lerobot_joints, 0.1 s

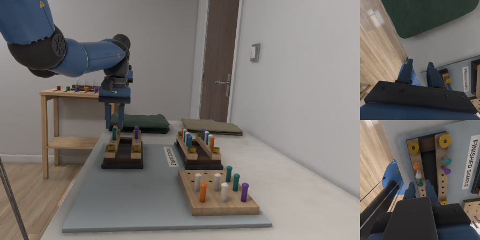R joints -52 26 72 0 -98 -22, 399 188 887, 0 0 -100, 96 -28 0, 29. L joints 29 16 98 0 -113 -166, 464 431 938, 0 0 -100, 68 -73 0, 38. Torso joints 745. Base. Camera 232 -641 1067, 43 89 -18, 90 -42 7
{"right_j1.pos": -51.7, "right_j2.pos": 26.5, "right_j3.pos": 71.9, "right_j4.pos": 0.0, "right_j5.pos": -98.3, "right_j6.pos": -22.0, "right_grip.pos": 30, "left_j1.pos": 29.2, "left_j2.pos": 15.8, "left_j3.pos": 97.6, "left_j4.pos": -0.2, "left_j5.pos": -113.4, "left_j6.pos": -166.1, "left_grip.pos": 40, "t1.pos": 745.2, "forward.pos": 0.0, "left.pos": 0.0, "turn_left.pos": 0.0}

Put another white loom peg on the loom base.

{"right_j1.pos": -51.1, "right_j2.pos": 25.9, "right_j3.pos": 75.2, "right_j4.pos": 0.1, "right_j5.pos": -101.2, "right_j6.pos": -22.7, "right_grip.pos": 30, "left_j1.pos": 29.2, "left_j2.pos": 15.8, "left_j3.pos": 97.6, "left_j4.pos": -0.2, "left_j5.pos": -113.4, "left_j6.pos": -166.1, "left_grip.pos": 40, "t1.pos": 745.2, "forward.pos": -0.1, "left.pos": 0.0, "turn_left.pos": 0.0}
